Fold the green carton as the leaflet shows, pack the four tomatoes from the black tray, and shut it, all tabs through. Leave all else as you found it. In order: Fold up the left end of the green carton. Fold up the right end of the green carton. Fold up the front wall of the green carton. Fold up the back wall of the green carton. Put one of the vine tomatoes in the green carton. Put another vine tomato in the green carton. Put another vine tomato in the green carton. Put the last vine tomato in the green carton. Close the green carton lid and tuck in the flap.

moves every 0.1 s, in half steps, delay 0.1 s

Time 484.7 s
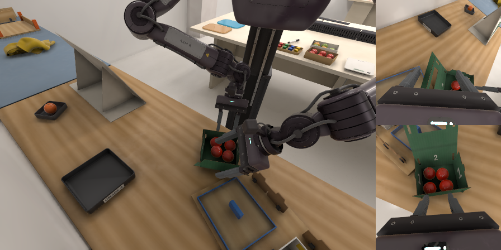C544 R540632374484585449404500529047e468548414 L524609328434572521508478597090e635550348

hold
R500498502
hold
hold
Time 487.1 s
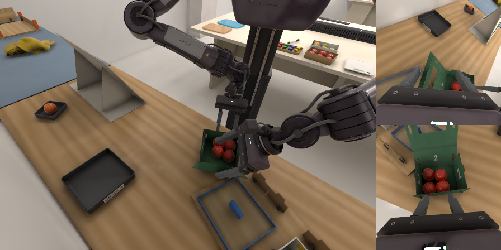C544 R540631374484585449404500529047e468547415 L524609328434572521508478597090e635550348

hold
hold
hold
hold
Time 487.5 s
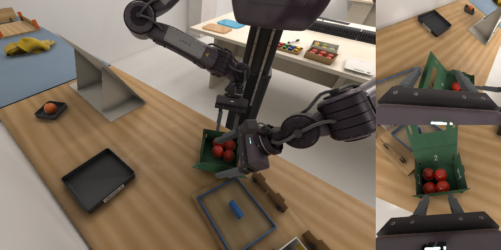C544 R540631374484585449404500529047e468547415 L524609328434572521508478597090e635550348

hold
hold
hold
hold
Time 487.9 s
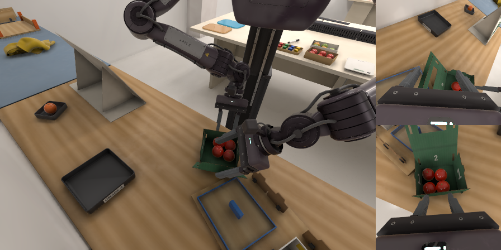C544 R540631374484585449404500529047e468547415 L524609328434572521508478597090e635550348

hold
hold
hold
hold
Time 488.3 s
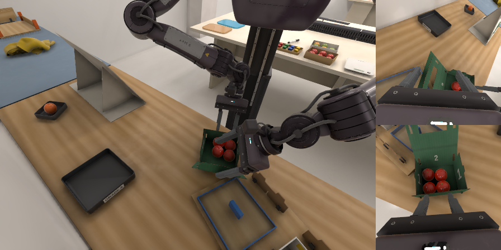C544 R540631374484585449404500529047e468547415 L524609328434572521508478597090e635550348

hold
hold
hold
hold
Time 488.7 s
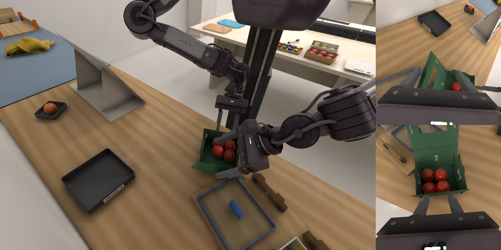C544 R540631374484585449404500529047e468547415 L524609328434572521508478597090e635550348

hold
hold
hold
hold
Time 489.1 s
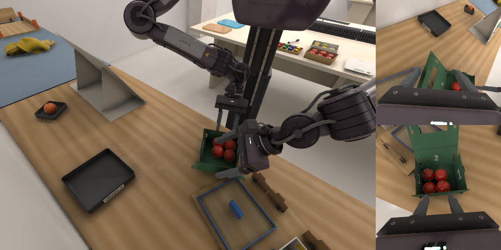C544 R540631374484585449404500529047e468547415 L524609328434572521508478597090e635550348

hold
hold
hold
hold
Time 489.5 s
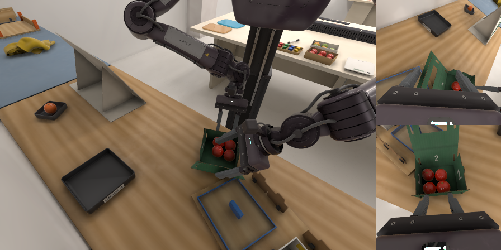C544 R540631374484585449404500529047e468547415 L524609328434572521508478597090e635550348

hold
hold
hold
hold
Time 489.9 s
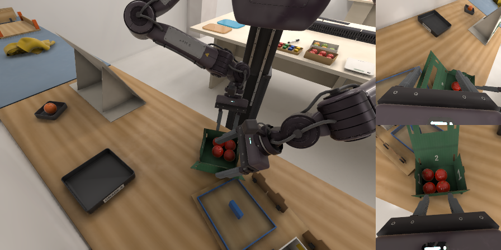C544 R540631374484585449404500529047e468547415 L524609328434572521508478597090e635550348

hold
hold
hold
hold
